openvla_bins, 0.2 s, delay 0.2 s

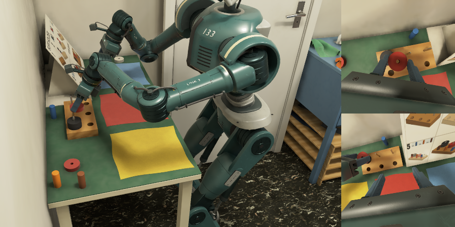R -288 -190 1381, -50 79 35, -30 -54 79, 75. L -346 -35 1278, -52 67 53, 12 -56 82, 51. Base. Camera 1583, 4 -83 -55

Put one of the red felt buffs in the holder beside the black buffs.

128 128 128 128 128 128 174 120 124 138 128 128 128 111 128 128 128
